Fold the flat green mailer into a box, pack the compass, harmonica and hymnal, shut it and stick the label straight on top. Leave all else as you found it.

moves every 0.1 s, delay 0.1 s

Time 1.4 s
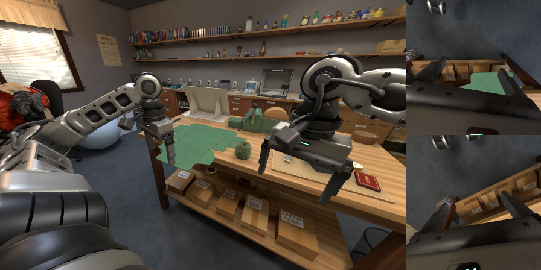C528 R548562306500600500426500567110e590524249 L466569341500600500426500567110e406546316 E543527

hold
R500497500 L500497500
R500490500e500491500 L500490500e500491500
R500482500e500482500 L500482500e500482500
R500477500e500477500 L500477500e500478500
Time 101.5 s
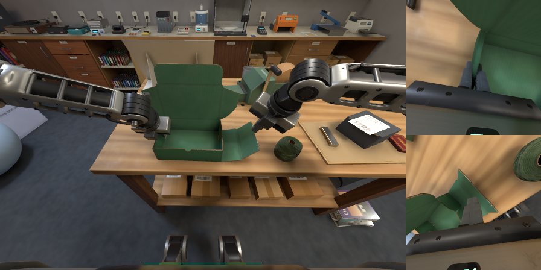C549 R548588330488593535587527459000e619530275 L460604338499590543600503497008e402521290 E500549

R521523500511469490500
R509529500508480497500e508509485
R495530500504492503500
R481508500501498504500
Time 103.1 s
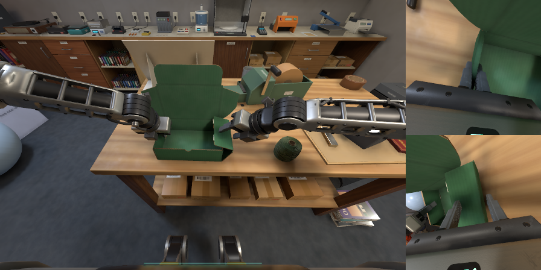C549 R521596333457579543587548498050e608538287 L460604338499590543600503498008e402522290 E500549

R483504509500500479500e457489535
R489510506499500476500e453489532
R496517503499500475490e455493526 Le505496503
R503522502500500479500
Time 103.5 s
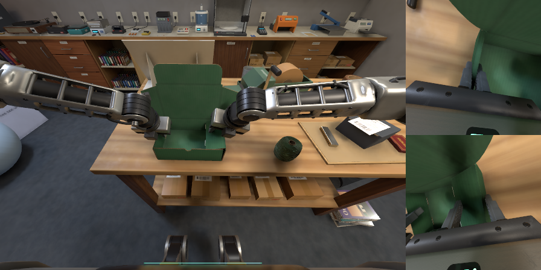C549 R514598336481588542597522498049e594534298 L460604338499590543600502498008e402521290 E500549

R506522501500500484485
R509513501499500490500
R507504500499500494490
R507501500499500497490
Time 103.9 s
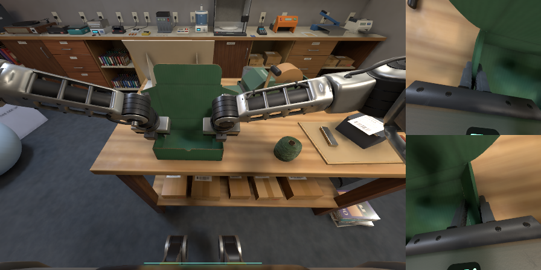C549 R516604337503590543600498498026e583534303 L460604338498590543600502498008e402521291 E500549

R504501501499500499490
R503501501500500499490
R501501500500500498492
R501501500500501498492
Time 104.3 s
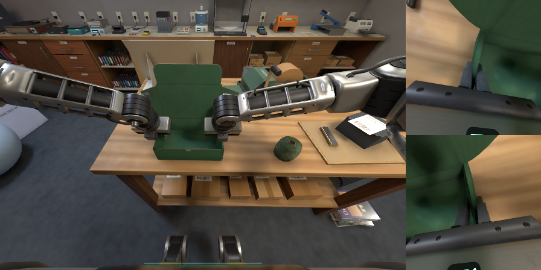C549 R517604337504591542600496499016e583533303 L460604338499590543600502498009e402521290 E500549

R501501500500501498493
R500501500500500498493
R500501500500500498494
R500501500500500497494
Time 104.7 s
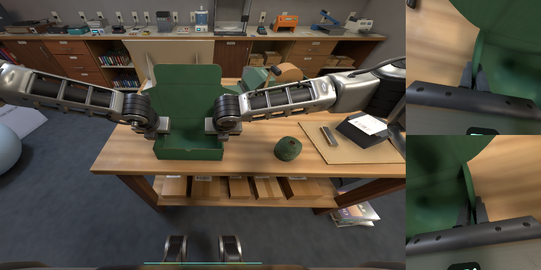C549 R518604337503591542600497498012e584533302 L460604338499590543600502498009e402521290 E500549

R500501500500500497495
R500498500500500497495
R499494501
R499492501
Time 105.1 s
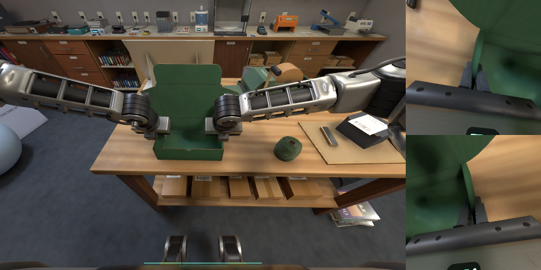C549 R518604337504591542600497499010e584533302 L460604338499590543600502498009e402521290 E500549

hold
R499496500
hold
hold
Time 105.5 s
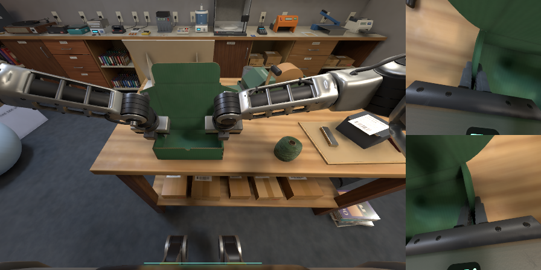C549 R518602337505591542600496499009e584532302 L460604338500590543600501498009e401521290 E500549

hold
hold
hold
hold
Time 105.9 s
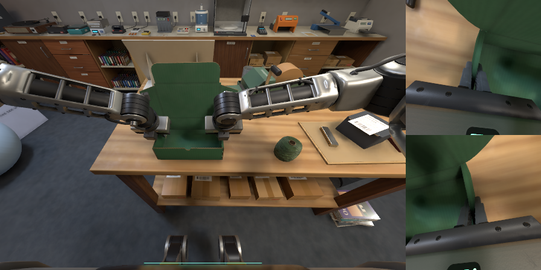C549 R518602337505591542600495499009e584532302 L460604338500590543600501498009e401521290 E500549

R502511501500500497500 L497509500500500506500
R505521500500500496500 L494516500500500508500
R506518500501500495500 L491517500501500507500
R508517500502501494510 L490517500502500505510
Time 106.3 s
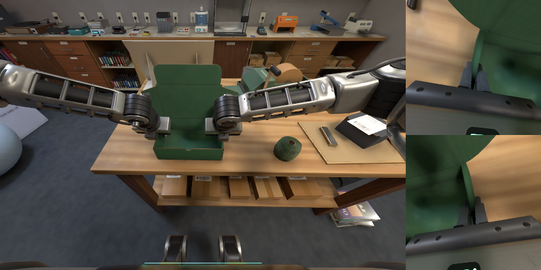C549 R518604338504590543600496499009e584534303 L460605339498590543600504498009e402522292 E500549

R510517500502501495500 L488517501502499505500
R509512503503501496503 L487517501502499505511e497512500
R508506501 L491508502
R506509500 L493510500
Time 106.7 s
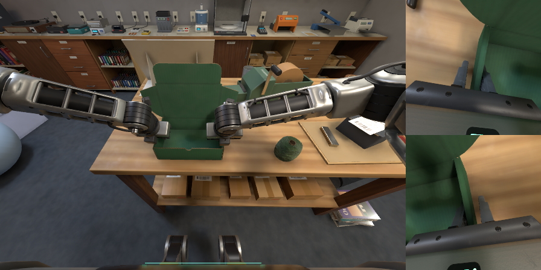C549 R520608337506588547600494499024e584535302 L458608338497589546600505497024e401524290 E500549

R506513500 L493513500
R507516500 L493516500
R507519500 L493519500
R507521501 L493521501
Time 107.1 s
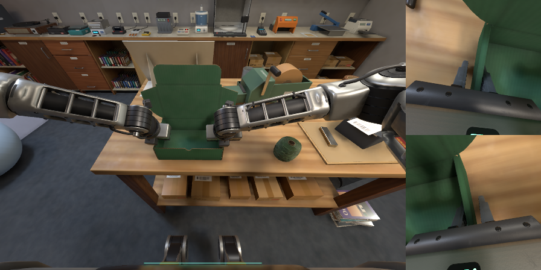C549 R520610338506588547600494499023e583537303 L458610339497588547600505497024e402527292 E500549

R507519501
L492518502
L492517502
hold
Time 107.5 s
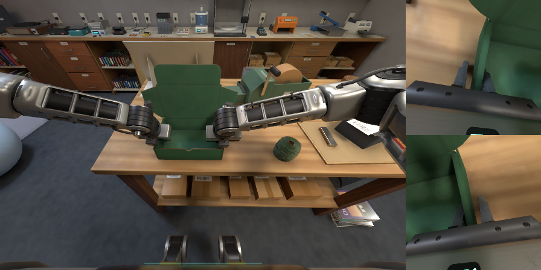C549 R519611337506589544600494499023e583537304 L458611339497590544600506497023e402527292 E500549

hold
R501509503504501500500 L498509503504499500500
R496502503504501503500 L503502503504499497500
R495493504505501504500 L505493503505499496500
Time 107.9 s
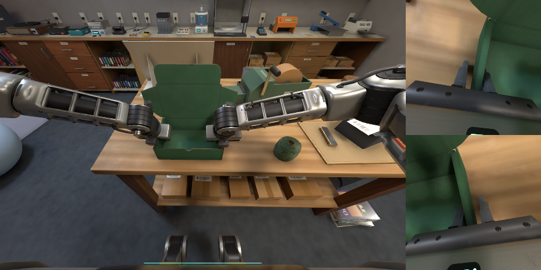C549 R519611337505590543600495499022e584537303 L459611338498590543600504497023e401527291 E500549

R496487504505500503500 L504487503505499496500
R498489502503500502500 L501489502
hold
hold
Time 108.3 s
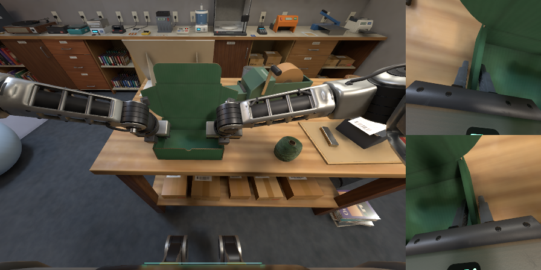C549 R518607337501589546600500499022e585536302 L460607338501589546600500498023e399526289 E500549

hold
hold
R500500500501500500485 L500501500500500500485
hold
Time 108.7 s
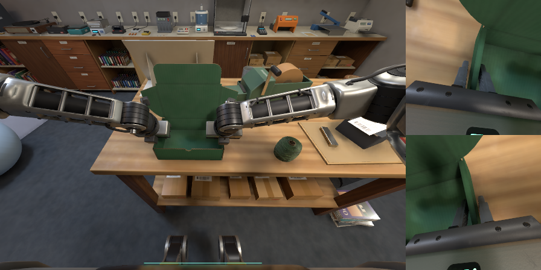C549 R518607337501588547600500498022e585536302 L460607338501588547600500498023e399526289 E500549

hold
R501501500
R501501500500500500496
L500500500500500500496
hold
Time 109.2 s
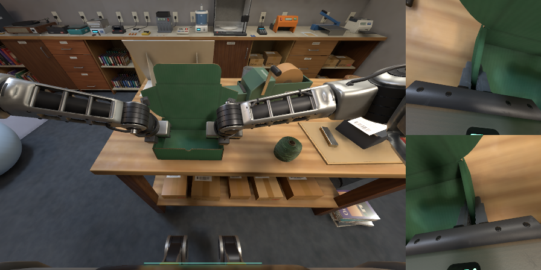C549 R518607337500588547600500499009e586536302 L460607338501588547600500498010e400526289 E500549

hold
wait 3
R500488500 L500487500e498489497
R500474499e501482500 L500474499e496482494
R501469496 L500468495e493481491
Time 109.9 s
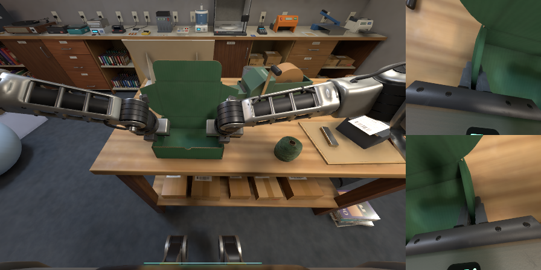C549 R518601337500588547600500499009e586532301 L460601338501588547600500498009e399522288 E500549

R500471492 L499470491
R500474486 L499474485
R500477480 L499477480
R500479477 L499479477
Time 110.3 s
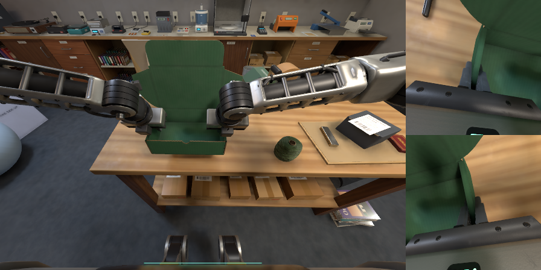C549 R518590332500588547600500499009e588527300 L460591333501588547600500499009e397517285 E500549

R500482478 L499482478
R501490487 L500489486
R501497496
R501501500
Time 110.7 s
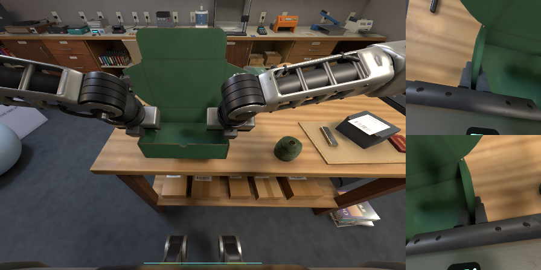C549 R518584325500588547600501499009e589523300 L460584326500588547600500499009e394514281 E500549

hold
R500500500 L499500500
R500496500e498494501 L499495500e499493498
R500488501e498486501 L499487500e499485499
R501481500e499480501 L500480500e499479499
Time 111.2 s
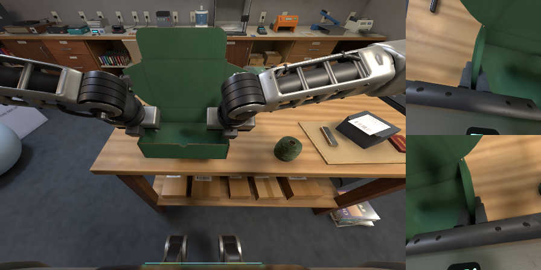C549 R517584324500588547600501499009e588521300 L460584326501588547600500499009e394512281 E500549

R501476500500501499500e499478500 L500476500e499477498
R501477501e499479500 L500477500e498479497
R501481501e499481500 L500480501e498482498
R501485501e499484501 L500484501e499484499
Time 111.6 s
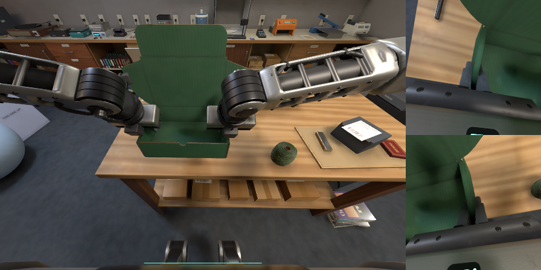C549 R518582324500588547600500499009e588521299 L460583326501588547600500499009e394512280 E500549

R501487501e499485501 L500486500e499485500
R500491501e498487502 L500490500e499487501
Le499492501
hold
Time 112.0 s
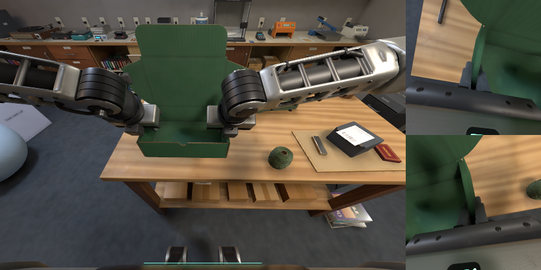C549 R518583325500588547600500499009e588522300 L460583326501588547600500499009e394513281 E500549

R501501500 L500501500
R501500500
hold
B497500497
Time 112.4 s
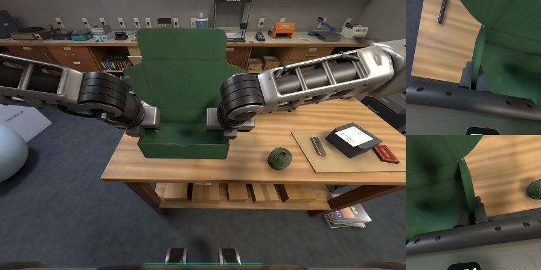C549 R518584324501588547600500499009e588522300 L460584326501588547600500499009e394513281 E500549

B488500487
B476501473
R502499498 L501498498 B463501458
B453502447
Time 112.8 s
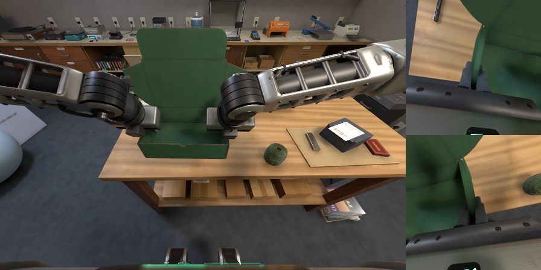C550 R518584324501588547600500499009e588522299 L460585326501588547600500499009e394513280 E500549

L501499499500501500500 B445503438
B440504432
R501500500 B437504429
B438504430
